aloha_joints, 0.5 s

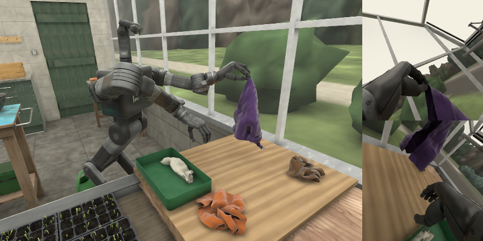R joints 114 30 -127 125 -142 63 -70, 461 -85 920, 16 2 -99, 98 11 16, 50, tips 15 14 124, 21 79 125, 4 80 125, -13 79 122, -28 82 109. L joints 79 12 -69 94 -27 -87 72, 643 39 1205, 90 24 -37, -36 -10 -93, 0, tips 15 -41 125, 22 -53 126, 4 -52 125, -13 -47 122, -28 -49 109. Torso joints 282. Base. Camera 782 -963 1379, -40 84 -36, 91 41 -4
[1.386, 0.217, -1.212, 1.638, -0.479, -1.521, 1.258, 0.00, 0.015, -0.041, 0.125, 0.022, -0.053, 0.126, 0.004, -0.052, 0.125, -0.013, -0.047, 0.122, -0.028, -0.049, 0.109, 1.989, 0.519, -2.222, 2.178, -2.484, 1.107, -1.226, 0.52, 0.015, 0.014, 0.124, 0.021, 0.079, 0.125, 0.004, 0.080, 0.125, -0.013, 0.079, 0.122, -0.028, 0.082, 0.109, 0.282, 0.000, 0.000, 0.000]

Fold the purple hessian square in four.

[1.409, 0.171, -1.226, 1.563, -0.461, -1.459, 1.287, 0.00, 0.016, -0.053, 0.121, 0.021, -0.044, 0.123, 0.005, -0.048, 0.124, -0.012, -0.047, 0.122, -0.028, -0.049, 0.109, 1.993, 0.521, -2.221, 2.179, -2.480, 1.106, -1.228, 0.52, 0.015, 0.014, 0.124, 0.021, 0.079, 0.125, 0.004, 0.080, 0.125, -0.012, 0.080, 0.122, -0.027, 0.081, 0.109, 0.281, -0.011, -0.005, 0.046]
